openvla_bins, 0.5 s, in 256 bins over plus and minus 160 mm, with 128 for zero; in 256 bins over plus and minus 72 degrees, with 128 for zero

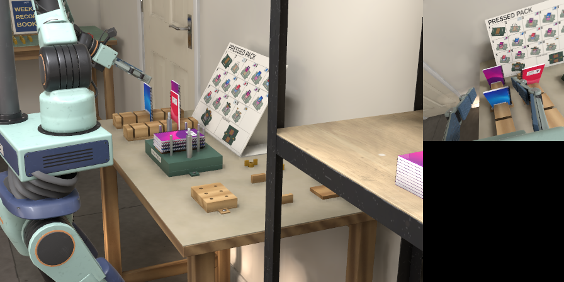R -236 -221 2213, 78 40 48, 39 30 -87, 95. Camera 662, 0 -95 -32

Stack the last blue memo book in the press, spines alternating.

136 149 136 128 128 129 176
